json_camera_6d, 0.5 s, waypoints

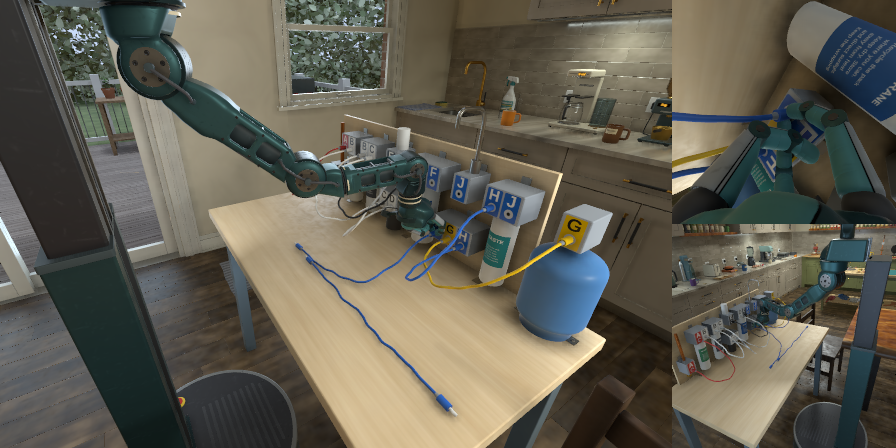R 280 24 959, 60 47 64, 62 -78 0, 20, tips 0 29 107, 11 6 151, -12 7 151. Base. Camera 579, 0 -89 -46
{"arm": {"position": [0.280, 0.024, 0.959], "rotation": [-0.500, -0.399, 0.769, 0.620, -0.784, -0.004], "gripper": 0.020, "thumb": [0.000, 0.029, 0.107], "index": [0.011, 0.006, 0.151], "middle": [-0.012, 0.007, 0.151]}, "base": [0.000, 0.000, 0.000]}

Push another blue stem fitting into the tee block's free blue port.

{"arm": {"position": [0.275, 0.028, 0.958], "rotation": [-0.498, -0.400, 0.769, 0.629, -0.778, 0.002], "gripper": 0.015, "thumb": [0.000, 0.029, 0.107], "index": [-0.008, -0.005, 0.138], "middle": [0.007, -0.004, 0.140]}, "base": [0.000, 0.000, 0.000]}
